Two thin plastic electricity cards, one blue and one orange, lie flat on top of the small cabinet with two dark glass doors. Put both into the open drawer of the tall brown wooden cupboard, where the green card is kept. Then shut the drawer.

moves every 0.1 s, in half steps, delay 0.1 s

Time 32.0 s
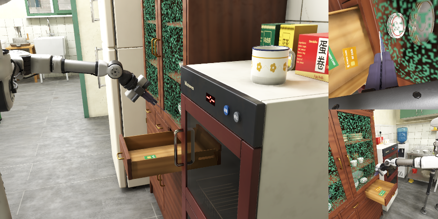C518 R491599564567572517570430518000e365540528

R515610524499500510500
R518610519499500510500
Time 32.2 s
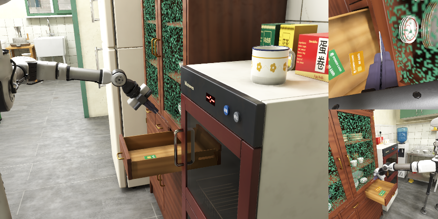C518 R493610567565574516572433519000e369546529

R518612517499500508500
R518610515499498508500
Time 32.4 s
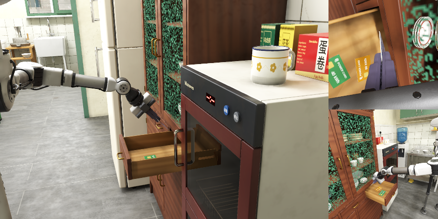C518 R494621568563576515574435519000e373551530

R515596512499498506500
R509580507499500504500
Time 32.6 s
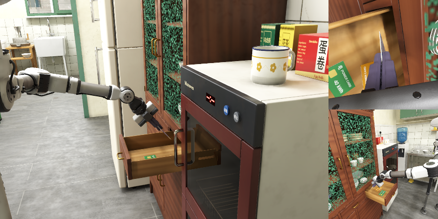C518 R496632569561578515576437519000e378557530

R503562506500500502500
R500546502500500502525
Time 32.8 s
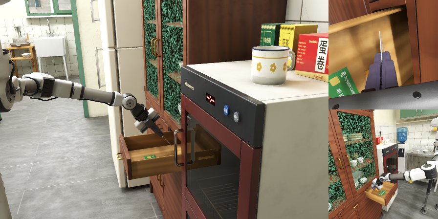C518 R497640570560579515576438519000e382562529

R500524502
hold
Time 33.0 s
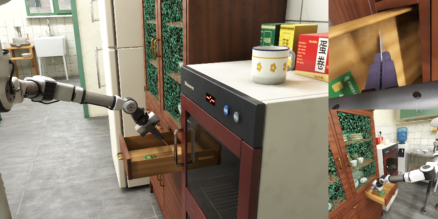C518 R497644570559579515577439520000e383564529

R500500500
hold
